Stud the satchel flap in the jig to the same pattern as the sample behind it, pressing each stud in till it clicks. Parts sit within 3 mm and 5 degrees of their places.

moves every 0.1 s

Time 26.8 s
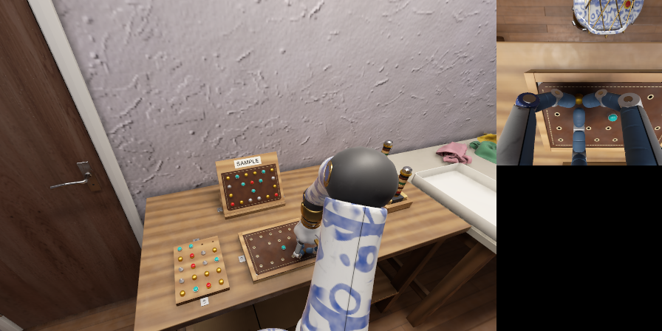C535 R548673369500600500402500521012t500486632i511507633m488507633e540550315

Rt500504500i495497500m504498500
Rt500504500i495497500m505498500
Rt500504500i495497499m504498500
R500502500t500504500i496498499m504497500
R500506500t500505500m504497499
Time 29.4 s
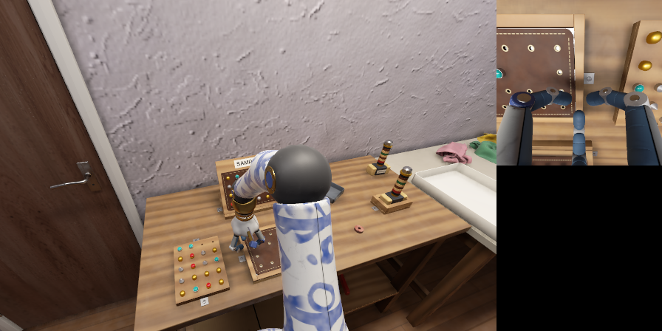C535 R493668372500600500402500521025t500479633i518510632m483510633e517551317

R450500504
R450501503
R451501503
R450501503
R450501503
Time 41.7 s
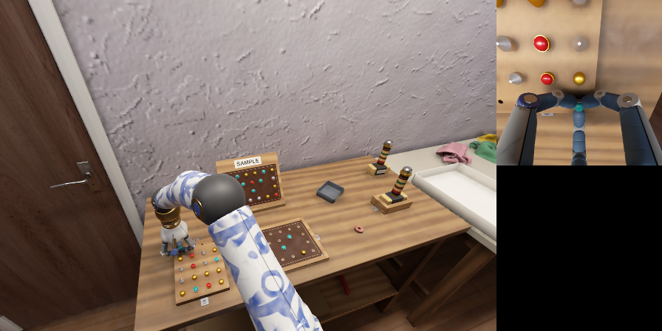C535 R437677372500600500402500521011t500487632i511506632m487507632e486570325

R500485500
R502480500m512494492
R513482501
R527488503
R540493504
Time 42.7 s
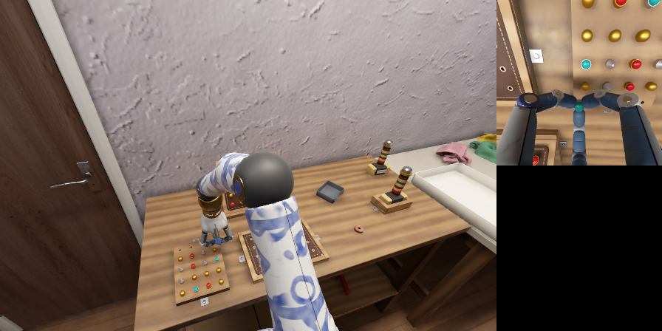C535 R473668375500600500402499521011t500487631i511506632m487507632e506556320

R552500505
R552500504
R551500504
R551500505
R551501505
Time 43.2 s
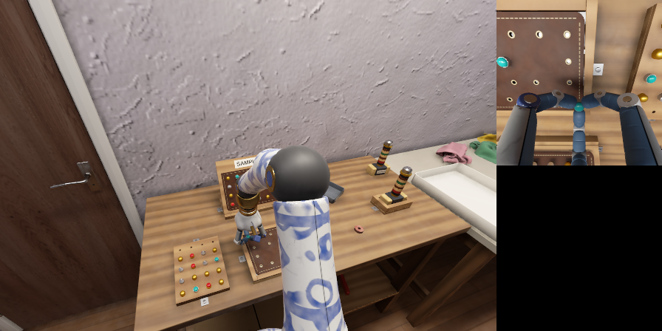C535 R499668378500600500402500521011t500487631i511506632m487507632e519552319

R550502504
R542503503
R532503503
R518502502
hold
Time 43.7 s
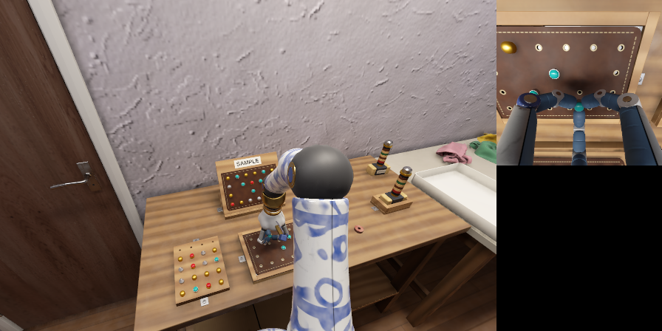C535 R518670380500600500402500521011t500487631i511506632m487507632e527552320

R500499500
hold
hold
hold
R499509499
R499518499
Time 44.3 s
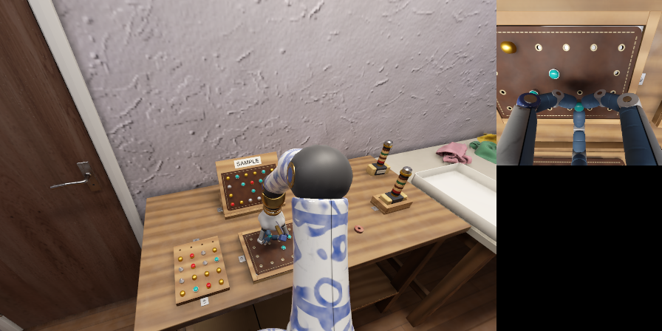C535 R519670380500600500402500521011t500487631i511506632m487507632e527553321

R500517500
R500512499
R500507499
hold
R500500500
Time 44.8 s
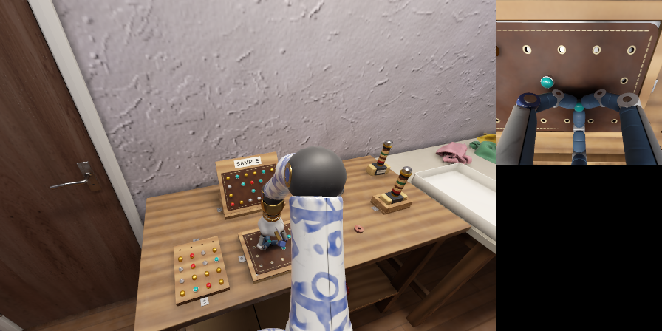C535 R518677380500600500402500521011t500487631i511506632m487507632e527555324

hold
Rt500506497i491494494m509495494
Rt500502499i497498498m503498498
R500499500t500499500i501500500m499500500
Rt500499500i501501500m499501500
Rt500498500i501501500m499501500
R500499500t500498499i502501499m498501499
R500498500t500495500i505503500m496502500
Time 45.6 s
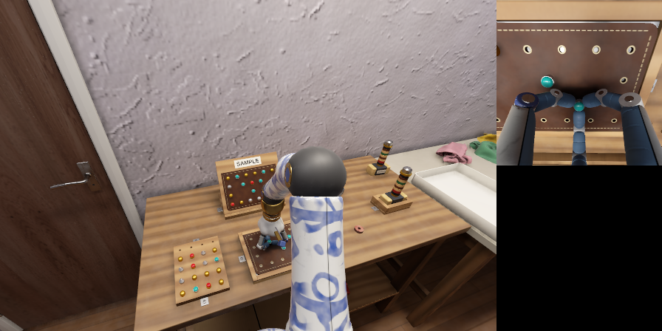C535 R518676380500600500402500521015t500484632i513507632m485508632e527555323

R500495500
R500493500t500503501i498499501m502499501
R500492500
R500492500t500505500
R500495500t500505500i495498500m504498500
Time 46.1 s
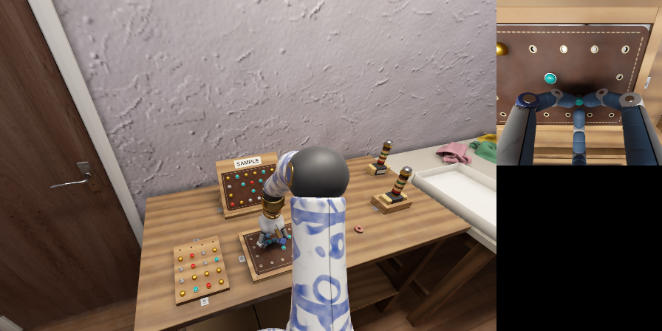C535 R518673380500600500402500521014t500486633i513507633m486508633e527553321

R500498500t500504500i495498500m504498500
Rt500504500i495498500m504498500
R500500500t500504500i495497500m504498500
R500503500t500504500i496497500m504497500
R500506500t500505500i496497500m504497500
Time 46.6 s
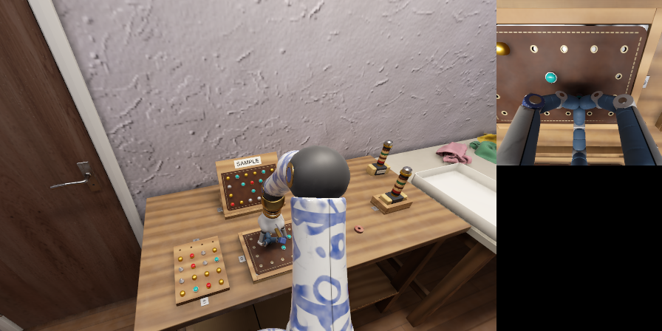C535 R518673380500600500402500521001t500492633i507504633m491505633e527553322

R500511500m505497500
R500515500t500501500i498499499m501499499
R501515500499500500500t500504498i494496496m506497496
Rt500507495i489493492m511494492
Rt500509495i486491490m514492491
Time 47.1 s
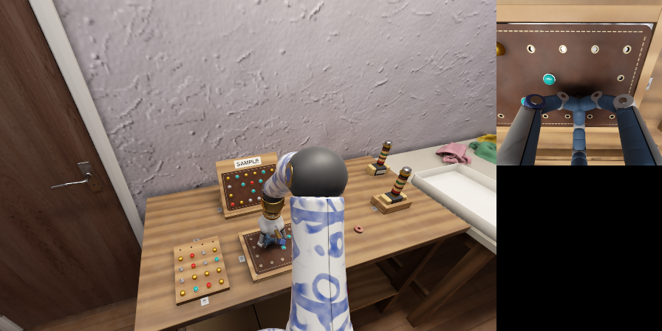C535 R518675380500600501402500521000t500494630i506504631m492504630e527554323

hold
R501510500i486492491m513493492
R500498500t500503498i492495495m507496495
R498487500t500493501i503501500m497502500
R489483498t500486502i511506501m490506501
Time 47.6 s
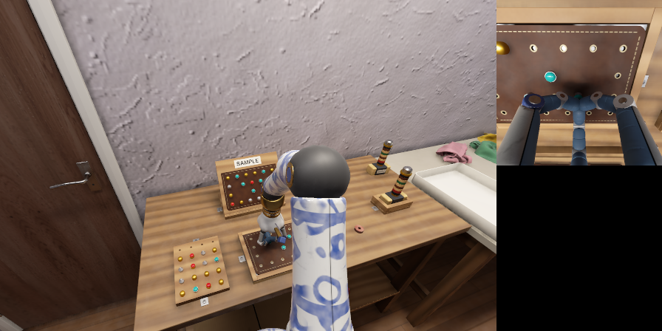C535 R517671379500600500402500521002t500491630i507504631m492504630e527553321

R478487496t500487503i512506502m489506502
R467493495i509505502
R460497494
R457498493t500499500
R456499494
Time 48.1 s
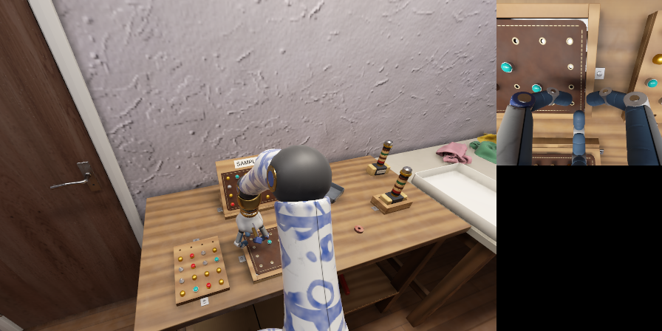C535 R497668376500600500402500521024t500480633i517510633m482510632e519551319

R456500494
R456501493
R457501493
R458502493
R464503494
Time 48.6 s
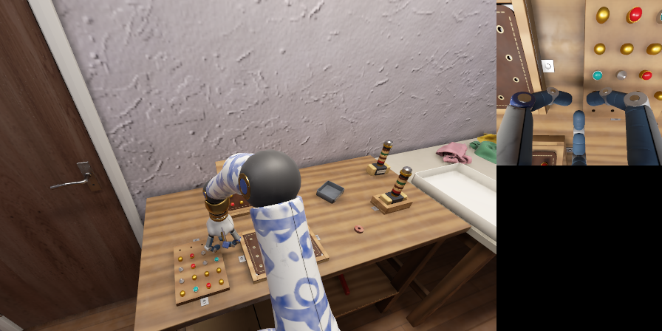C535 R474669372500600500402500521025t500480633i518510633m482510632e508554319

R472503496
R485502498
hold
hold
hold
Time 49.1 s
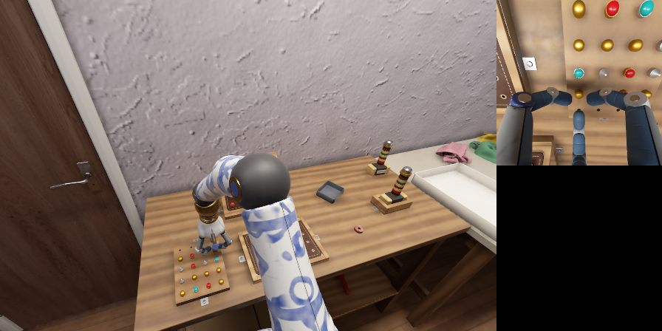C535 R468670371500600500402500521025t500480633i518510633m482510632e504556320

R500509500
R500518501
R500518501
R501512500t500503500i498499500m502499500
R501507499t500506500i496497500m504498500
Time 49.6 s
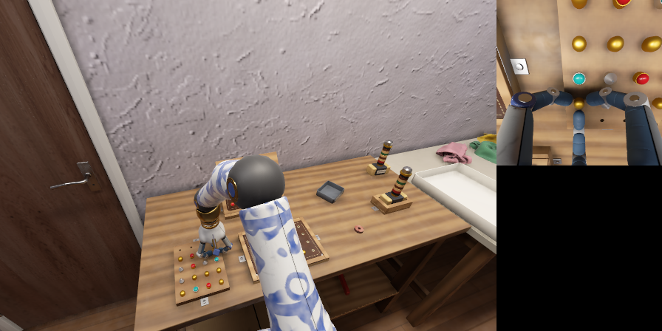C535 R468677371500600500402500521022t500481633i517510633m483509632e503559323

R500503500m504498500
Rt500504500i496497500m504498500
R500501500t500504500i496498500m504498500
Rt500504500i495498500m504498500
Rt500501498i497499498m502499498
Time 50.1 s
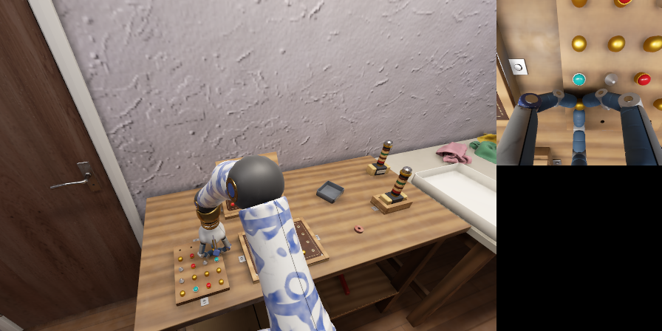C535 R468677372500600500402500521012t500487633i513507633m487507633e503559323

Rt500504496i493496494m507496494
R500501500t500507493i488493490m512493490
R500497500t500508494i488493491m513493491
R500493500t500508495m512494492
R500485500
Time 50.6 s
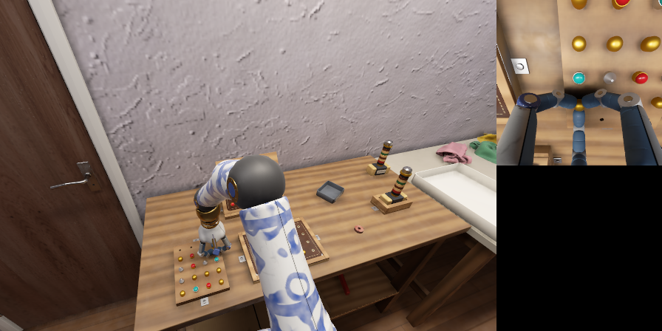C535 R468675371500600500402500521011t500487631i512506631m488507631e503558323

R502480499
R512482497
R523488495
R534493493
R541496491
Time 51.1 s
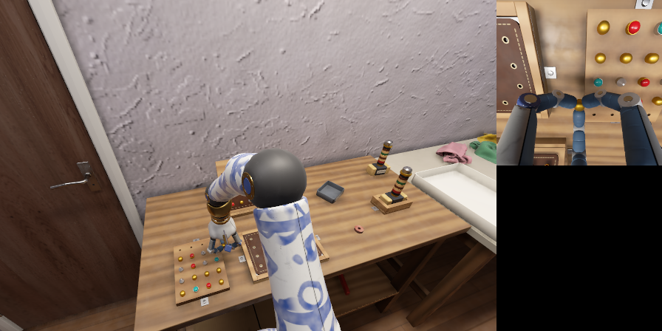C535 R480668369500600500402500521011t500487631i512506631m488507631e509552317

R544498490
R545499489
R545500489
R545500489
R544501490
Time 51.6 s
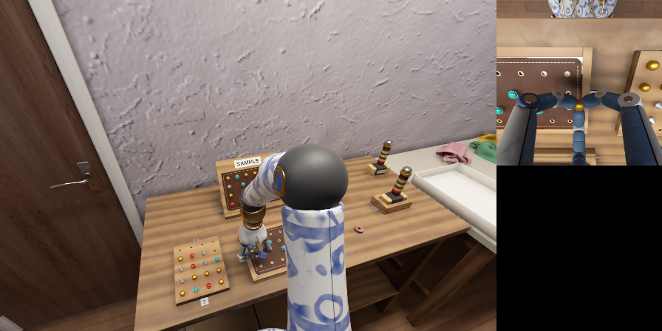C535 R505668363500600500402500521011t500487631i512506631m488507631e521546311

R543502491
R536503492
R528503493500500500500
R515502496
hold
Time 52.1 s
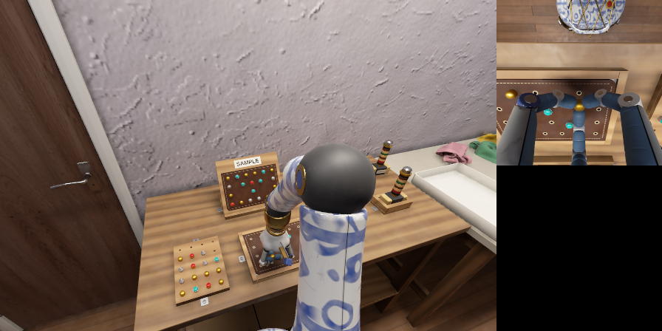C535 R519669360499600500402499521011t500487631i512506631m488507631e527545308

R500500500
hold
R500501500
R500509500
R500516501
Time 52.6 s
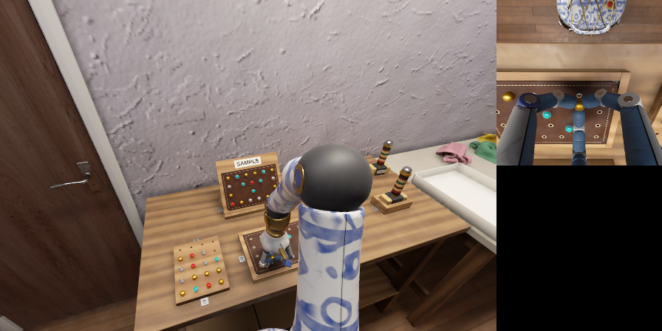C535 R519672360500600500402500521011t500487631i512506631m488507631e527545309

R500516501
R500513500
R500507500
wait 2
Rt500506496i491495494m509495494
R500499500t500502499i497498498m503498498
Rt500499500i501500500m499500500
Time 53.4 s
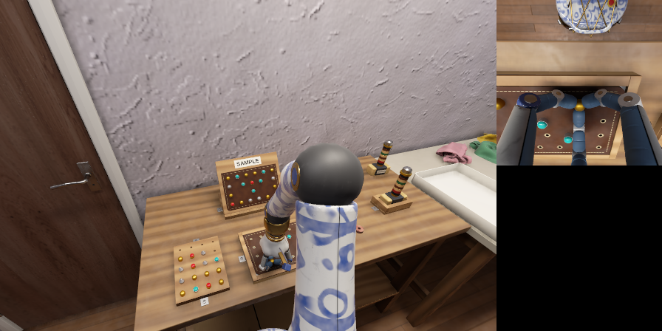C535 R519677361500600500402500521011t500487631i512506632m488507631e527548313

R500499500t500498500i501501500m499501500
R500499500t500498500i501501500m499501500
R500498500t500498500i502501500m498501500
R500495500t500495500i504502500m496502500
R500492500t500502501i498499501m502500501
